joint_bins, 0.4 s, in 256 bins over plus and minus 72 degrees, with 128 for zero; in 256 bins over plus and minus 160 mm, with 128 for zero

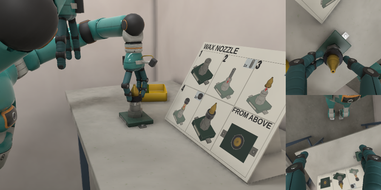R joints 139 57 -52 107 127 -115 4, 361 -89 259, 0 0 -100, 0 100 0, 126, tips 0 -75 146, 12 74 147, -12 74 147. L joints 130 65 -81 96 108 -94 115, 528 155 93, -1 0 -100, -57 -82 0, 49, tips 0 34 145, 12 -32 146, -12 -33 147. Torso joints 347. Base. Camera 491 -750 342, 7 96 -27, 100 -8 -2

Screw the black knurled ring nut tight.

128 128 128 128 128 128 128 255 128 128 128 128 128 128 128 128 128 128 128 129 128 128 128 125 84 128 124 128 128 131 128 128 132 128 128 128 128 128
